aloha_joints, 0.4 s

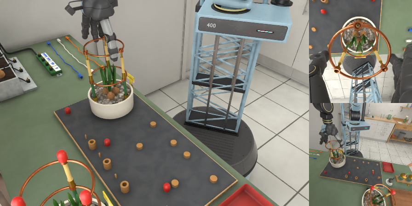R joints 13 25 -35 116 19 45 71, 480 -380 286, -1 -1 -100, -64 -77 1, 134, tips 0 -82 177, 30 105 172, 0 76 180, -30 94 176. Torso joints 562. Camera 1207 55 684, -74 -26 -62, -32 95 -1
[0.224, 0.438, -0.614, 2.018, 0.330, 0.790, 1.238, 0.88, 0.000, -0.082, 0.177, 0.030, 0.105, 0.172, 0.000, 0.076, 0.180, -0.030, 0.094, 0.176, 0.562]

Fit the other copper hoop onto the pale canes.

[0.233, 0.456, -0.602, 2.030, 0.348, 0.762, 1.225, 0.78, 0.000, -0.068, 0.180, 0.030, 0.108, 0.170, 0.000, 0.055, 0.183, -0.030, 0.094, 0.177, 0.562]
